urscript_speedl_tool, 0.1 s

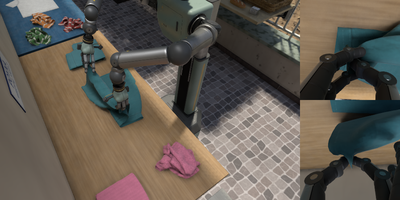R -410 850 999, -31 93 -21, 56 0 -83, 1, tips 0 -11 145, 23 81 144, 0 8 146, -23 78 145. L -168 926 720, -4 100 -3, -55 0 83, 0, tips 0 7 141, 23 15 139, 0 -9 148, -23 15 139. Base. Camera 1898, -1 77 64, 100 1 0

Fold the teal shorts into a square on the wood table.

speedl(in_tool([0.159, 0.004, -0.026, 0.00, 0.00, 0.00]), a=5) # right
rq_move(255) # right
set_thumb([0.000, 0.000, 0.000]) # right
set_index([0.000, 0.000, 0.000]) # right
set_middle([0.000, 0.000, 0.000]) # right
set_ring([0.000, 0.000, 0.000]) # right
speedl(in_tool([-0.057, 0.003, 0.028, -0.03, 0.18, -0.01]), a=5) # left
rq_move(255) # left
set_thumb([0.000, 0.000, 0.000]) # left
set_index([0.000, 0.000, 0.000]) # left
set_middle([0.000, 0.000, 0.000]) # left
set_ring([0.000, 0.000, 0.000]) # left
set_base([0.000, 0.000, 0.00])
